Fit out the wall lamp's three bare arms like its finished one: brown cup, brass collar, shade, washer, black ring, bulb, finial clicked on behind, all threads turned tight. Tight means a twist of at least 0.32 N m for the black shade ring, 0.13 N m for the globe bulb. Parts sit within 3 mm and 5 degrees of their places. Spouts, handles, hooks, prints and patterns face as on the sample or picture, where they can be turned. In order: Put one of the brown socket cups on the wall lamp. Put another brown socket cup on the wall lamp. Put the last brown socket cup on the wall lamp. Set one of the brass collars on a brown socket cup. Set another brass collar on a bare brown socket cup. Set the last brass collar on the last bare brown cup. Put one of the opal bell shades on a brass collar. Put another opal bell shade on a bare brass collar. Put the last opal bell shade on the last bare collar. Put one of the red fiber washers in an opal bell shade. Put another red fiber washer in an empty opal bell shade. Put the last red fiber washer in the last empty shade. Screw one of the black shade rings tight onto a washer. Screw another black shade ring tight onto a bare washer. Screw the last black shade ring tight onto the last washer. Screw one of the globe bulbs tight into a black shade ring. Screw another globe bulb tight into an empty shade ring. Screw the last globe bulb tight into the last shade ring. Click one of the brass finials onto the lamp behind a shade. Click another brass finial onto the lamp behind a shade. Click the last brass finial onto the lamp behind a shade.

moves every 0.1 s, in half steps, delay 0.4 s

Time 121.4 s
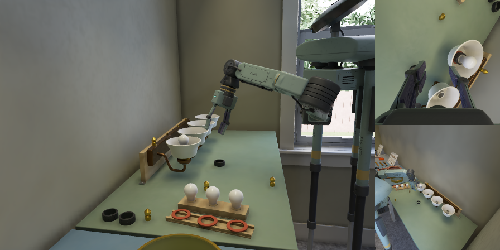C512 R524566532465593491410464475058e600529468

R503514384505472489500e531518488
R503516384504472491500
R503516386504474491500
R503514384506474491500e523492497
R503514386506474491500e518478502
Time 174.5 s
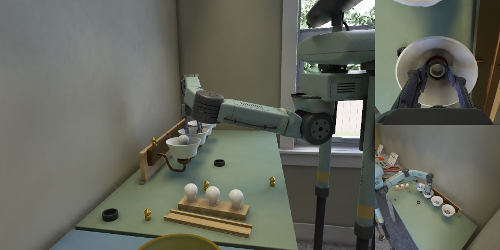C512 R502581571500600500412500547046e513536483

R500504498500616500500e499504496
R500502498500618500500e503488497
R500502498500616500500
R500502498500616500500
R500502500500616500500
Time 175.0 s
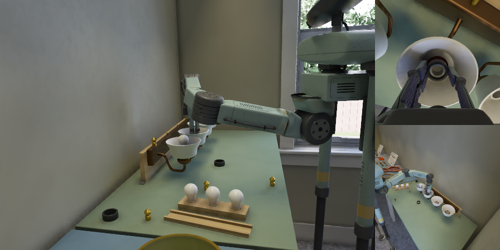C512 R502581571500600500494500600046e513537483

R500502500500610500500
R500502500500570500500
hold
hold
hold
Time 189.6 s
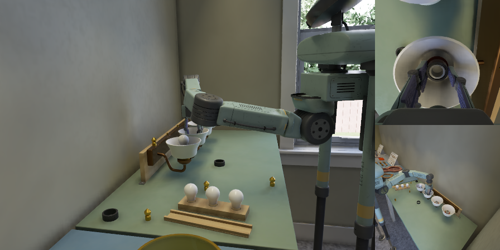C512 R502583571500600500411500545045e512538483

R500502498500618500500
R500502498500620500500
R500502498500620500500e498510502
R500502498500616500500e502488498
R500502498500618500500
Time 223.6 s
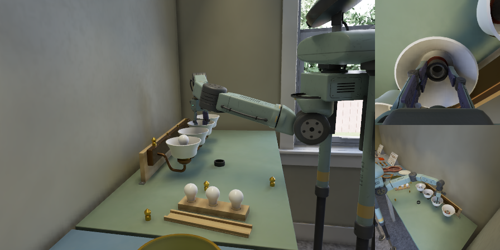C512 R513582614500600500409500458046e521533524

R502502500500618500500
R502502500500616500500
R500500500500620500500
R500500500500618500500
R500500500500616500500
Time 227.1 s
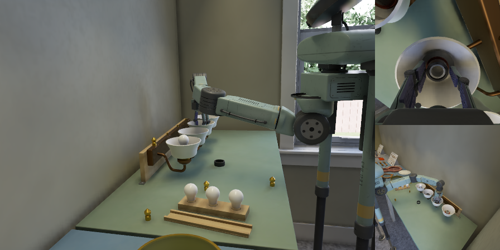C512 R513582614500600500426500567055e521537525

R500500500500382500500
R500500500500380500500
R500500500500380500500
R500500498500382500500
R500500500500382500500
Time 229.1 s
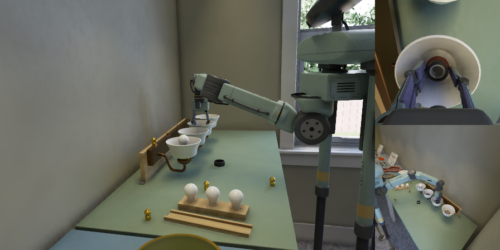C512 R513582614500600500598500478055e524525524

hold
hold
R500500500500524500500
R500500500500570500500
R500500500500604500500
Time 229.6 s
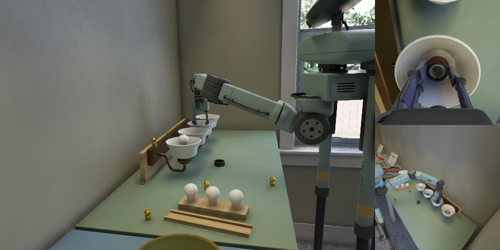C512 R513582614500600500598500478046e524525524

R500500500500616500500
R500500500500616500500
R500500500500616500500
R500500500500618500500
R500500500500620500500
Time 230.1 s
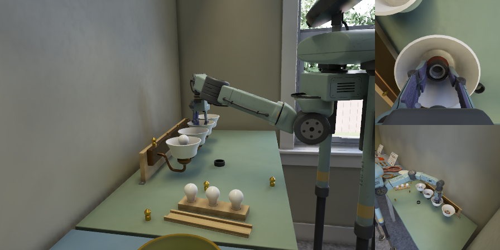C512 R513582614500600500574500432046e523526524

R500500500500620500500
R500500500500620500500
R500500500500618500500
R500500500500618500500
R500500500500620500500
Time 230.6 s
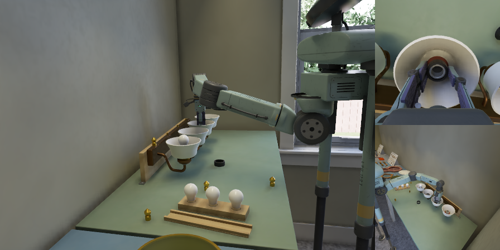C512 R513583614500600500480500402046e522530524

R500500500500620500500
R500500500500618500500
R500500500500620500500
R500500500500618500500
R500500500500618500500
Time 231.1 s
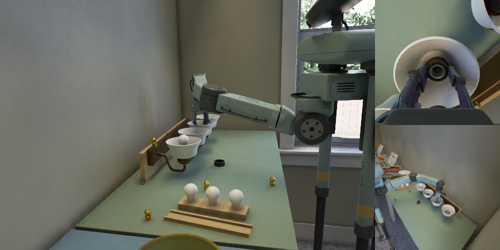C512 R513583614500600500405500469046e521534524

R500500500500618500500
R500500500500618500500
R500500500500618500500
R500500500500618500500
R500500500500618500500
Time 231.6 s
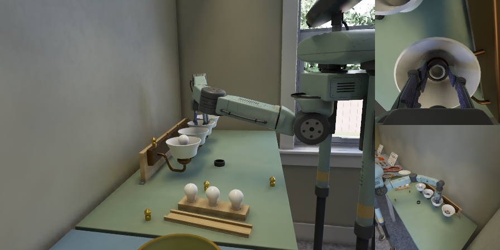C512 R513583614500600500426500567046e520536525

R500500500500618500500
R500500500500618500500
R500500500500618500500
R500500500500618500500
R500500500500618500500
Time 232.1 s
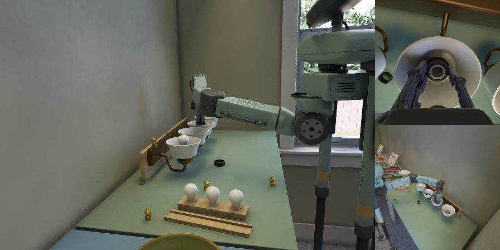C512 R513583614500600500520500598046e520538525

R500500500500596500500e498514500
R500500500500548500500
hold
hold
R500500500500500500510
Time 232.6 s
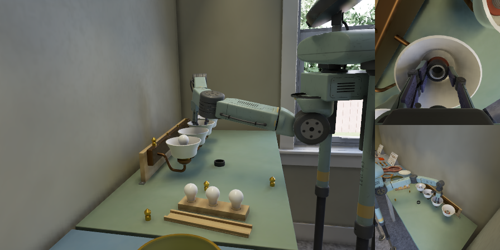C512 R513583614500600500594500533046e520540525

R500500500500500500509
hold
hold
R500500500500492500500
R500500500500454500500
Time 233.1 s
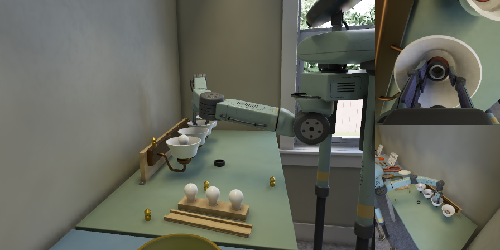C512 R513583614500600500598500521048e520541526

R500500500500410500500
R500500500500386500500
R500500500500384500500
R500500500500382500500
R500500500500384500500
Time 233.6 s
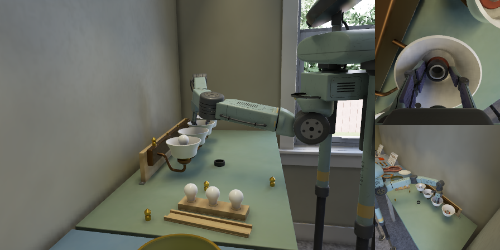C512 R513583614500600500591500541055e520541526

R500500500500382500500
R500500500502380500500
R500500500502382500500
R500500500500380500500
R500500500500382500500
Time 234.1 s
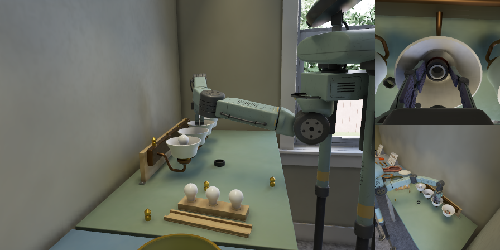C512 R513583614500600500511501599055e520539525

R500500500500384500500
R500500500500384500500
R500500500500382500500
R500500500500382500500
R500498500500384500500
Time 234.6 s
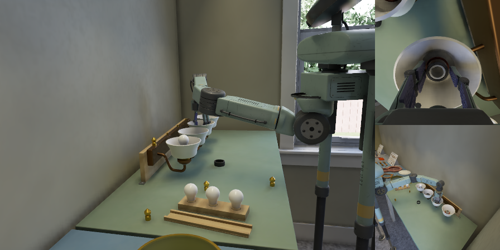C512 R513583614500600500419500559055e520537525

R500498500500380500500e501498496
R500500500500380500500
R500502500500380500500
R500500500500384500500
R500500500500380500500
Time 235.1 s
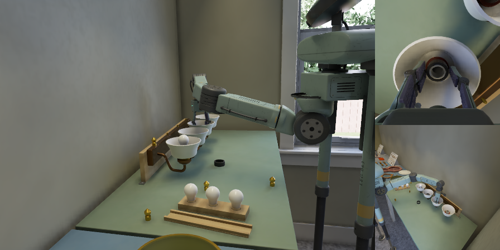C512 R513583614500600500408500461055e521534525

R500500500500384500500
R500500500500382500500
R500500498500382500500
R500500500500382500500
R500498500500384500500
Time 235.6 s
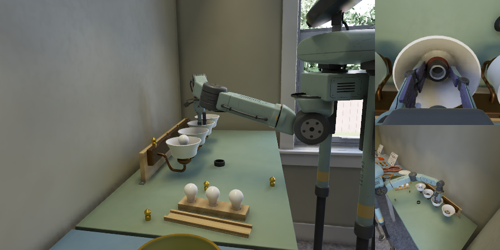C512 R513583614500600500488500401055e521532524

R500500500500380500500
R500500500500388500500
R500500500500428500500
R500500500500470500500
hold
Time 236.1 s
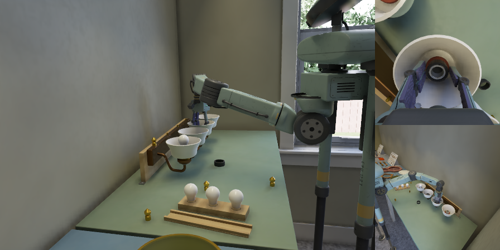C512 R513583614500600500580500440055e522528524

R500500500500500500484
hold
hold
hold
hold
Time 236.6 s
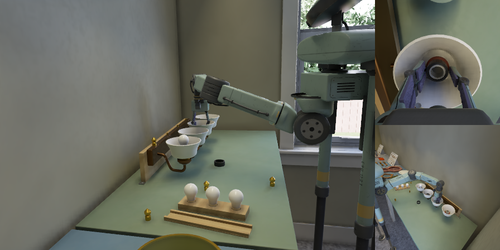C512 R513583614500600500598500478055e523526524

hold
R500500500500508500492
R500500500500548500500
R500500500500590500500
R500500500500612500500
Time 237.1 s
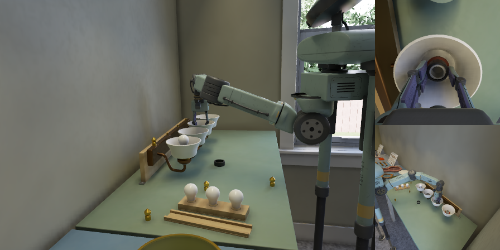C512 R513583614500600500598500478045e523526524

R500500500500616500500
R500500500500616500500
R500500500500618500500
R500500500500618500500
R500500500500620500500
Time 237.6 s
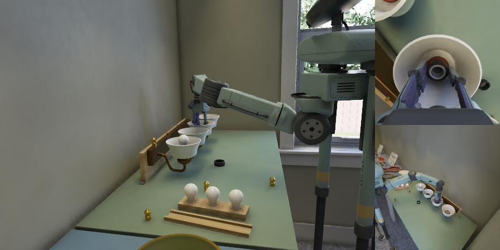C512 R513583614500600500566500425045e523528524

R500500500500618500500
R500500500500618500500
R500500500500620500500
R500500500500618500500
R500500500500616500500
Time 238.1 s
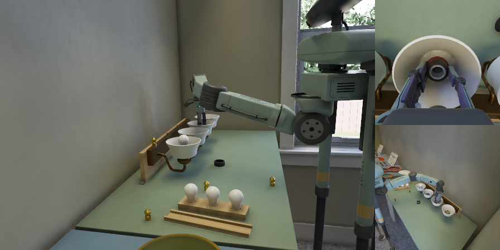C512 R513583614500600500469500405045e521532524

R500500500500620500500
R500500500500620500500
R500500500500618500500
R500500500500620500500
R500500500500618500500
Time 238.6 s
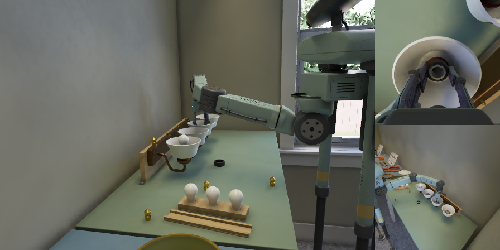C512 R513584614500600500402500479045e521535524

R500500500500620500500
R500500500500618500500
R500500500500620500500
R500500500500618500500
R500500500500620500500
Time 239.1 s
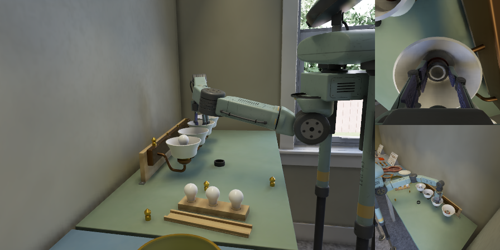C512 R513584614500600500432500574045e520537525

R500500500500628500500
R500500498500626500500
R498500500502628500500
R498500502500628500500
R500500500500620502500
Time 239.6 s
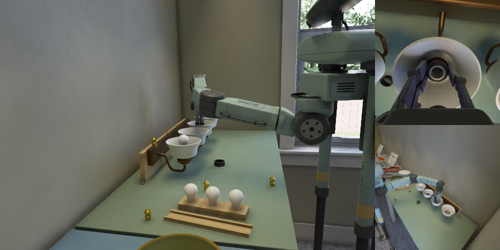C512 R513584614500600500526500596046e520539525

R497500503502582502500
R500500498500542500500
hold
hold
R500500500500506500510
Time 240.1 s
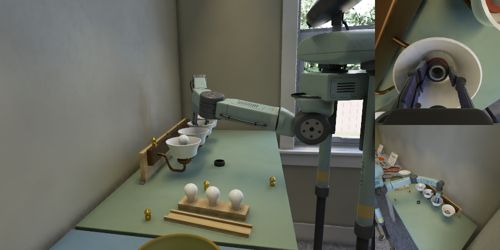C512 R513584614500600500595500531046e520541525

hold
hold
hold
hold
hold
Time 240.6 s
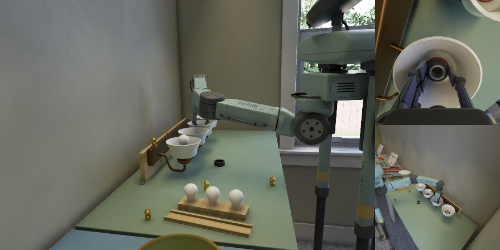C512 R513584614500600500597500523046e520541525

R500488500
R500470500
R501440494
R502420482502496500500e504466493
R503424447502488502500e490458451
R504446415502478500504e479454409
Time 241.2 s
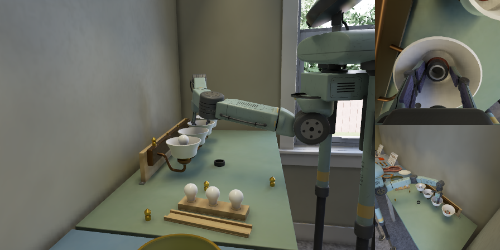C512 R513583614500600500598500521056e520540525

R505470393504472501500
R507484385504470501500
R509496385502472500500
R509500385502472500500
R508502389502472498500
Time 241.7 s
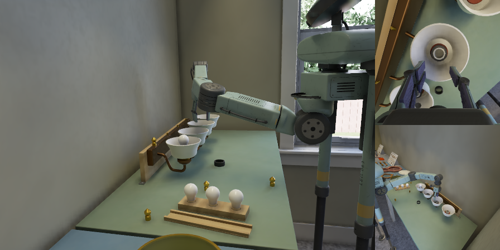C512 R514567604499600501596500529056e519531516

R508500399502474500500
R506500426500480500500
R504502452500488500500
R501502478
R500502492498498498500
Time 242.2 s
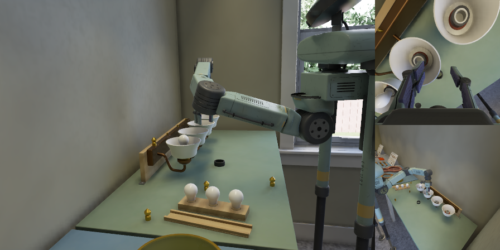C512 R516565575496600505586500552060e514529486

hold
hold
hold
B499496500
B497489500
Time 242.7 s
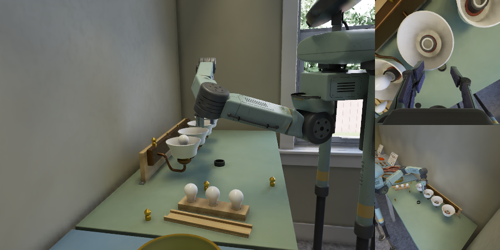C512 R517565564496600506580500560060e516530474

B496480500
B494473500
B493468500
B491463499
B491460499
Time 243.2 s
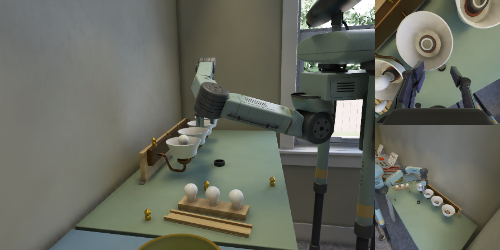C512 R517565565496600505580500560060e516529476

B491458499
B491458500
R500500500 B491462500
B492466500
B493471500
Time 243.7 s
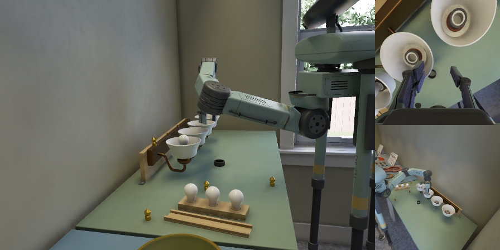C512 R521565583496600505580500560060e520529493

B495477500
B497484499
B499493499
hold
hold
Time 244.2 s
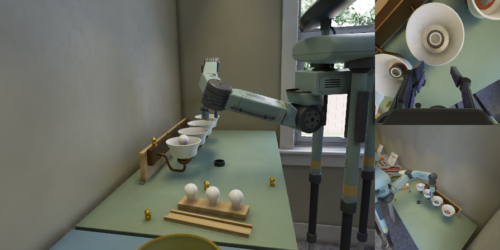C512 R526565602496600505580500560060e524529512

hold
hold
R501500486500496500500
R503498468500492500500
R503494439502484502500
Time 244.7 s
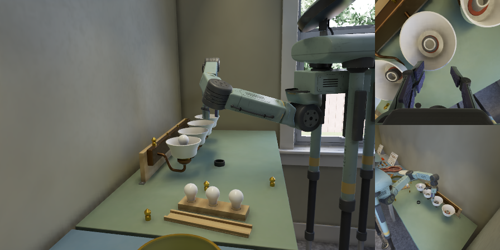C512 R526565606496600505580500560060e525529516

R504494415503478503500
R507492395503474503500e541486388
R509494385502472502500e560474378
R509504385502470502500e565486381
R508522387502470502500
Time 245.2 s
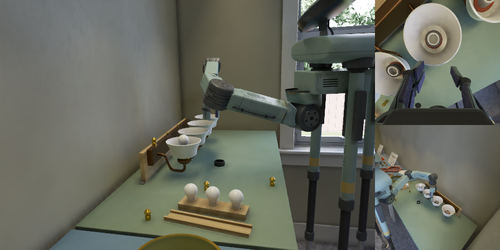C512 R527564600495600505577500564060e526529510

R507548401502476502500
R506574417500480500500
R503594439500484500500
R503606460500488500500
R503604476
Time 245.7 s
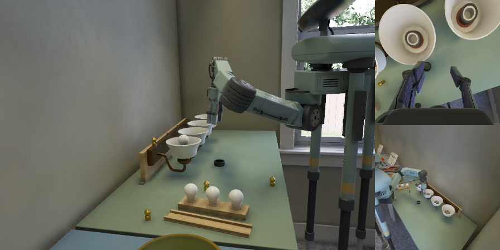C512 R529565572491599507558500581060e539528481

R501596486500498500500
R499568494
R500542498
R502520500
R500510500
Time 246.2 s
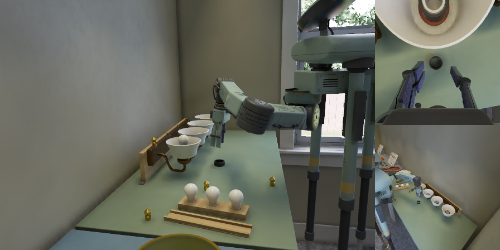C512 R530589557489599506548500588060e548543465

hold
hold
hold
hold
hold
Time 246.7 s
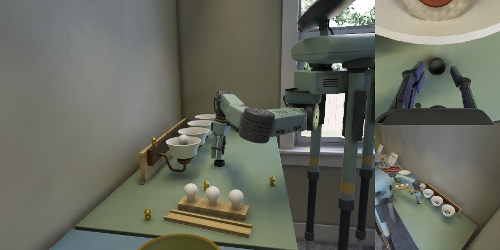C512 R530599556489599506547500588060e549548464

R500508498
R500516498
R500526498
R500532498
R500530500
R500522500
R500512500
hold
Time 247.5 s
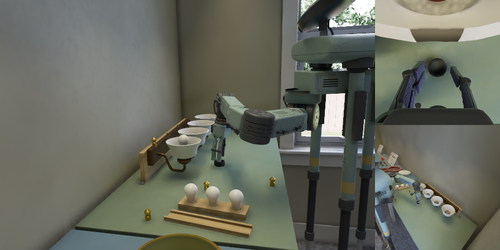C512 R530603556489599506547500588060e549550463

hold
R500500500500500500481
hold
hold
hold
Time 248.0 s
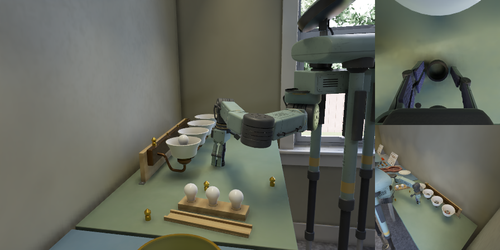C512 R530607556489599506547500588060e549552463

hold
hold
hold
hold
R500486500
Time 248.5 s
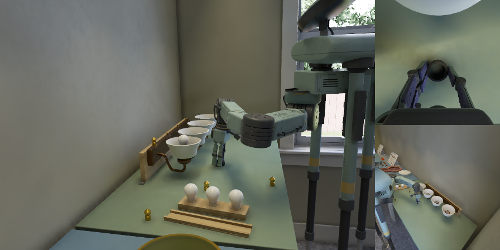C512 R530607556489599506547500588046e549552463

R500468500
R500440502500498502500
R501418504
R500400510500496500500
R499390514500494498500
R499388524500490498500
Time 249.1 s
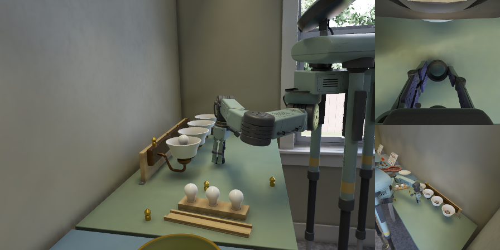C512 R530603556489599506547500588045e549551463

R499390534500488500500
R497400551498480500500
R496414567498474500500
R494444583500466500500
R494472593502462500500
